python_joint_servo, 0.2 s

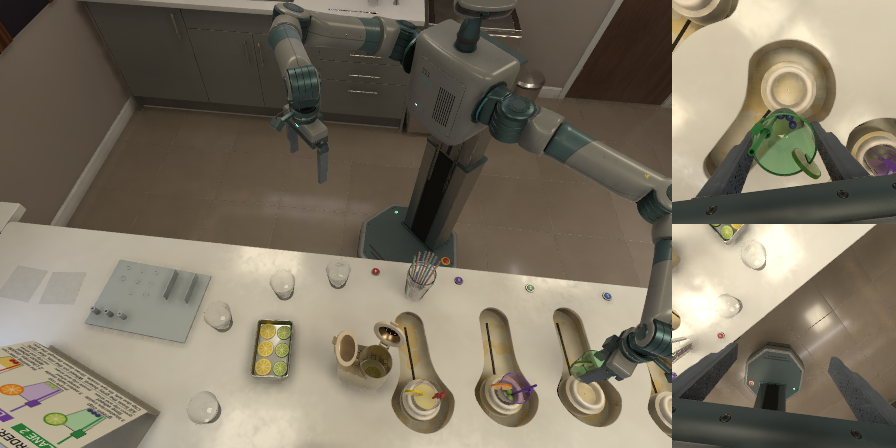R joints 111 12 -90 79 -70 98 -112, 622 0 396, 0 0 -100, 0 -100 0, 128. L joints 84 104 -100 76 96 -74 -111, 268 854 97, 0 0 -100, 99 14 0, 75. Torso joints 848. Base. Camera 1007 631 1202, -34 -44 -83, -80 60 1
right.servo_j([1.945, 0.218, -1.577, 1.385, -1.224, 1.708, -1.951])
right.gripper.move(0.128)
left.servo_j([1.462, 1.818, -1.752, 1.323, 1.669, -1.292, -1.940])
left.gripper.move(0.075)
torso.move(0.848)
base.move(0.000, 0.000, 0.000)

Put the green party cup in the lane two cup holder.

right.servo_j([1.945, 0.217, -1.577, 1.384, -1.224, 1.708, -1.951])
left.servo_j([1.461, 1.775, -1.763, 1.214, 1.700, -1.292, -2.010])
left.gripper.move(0.073)
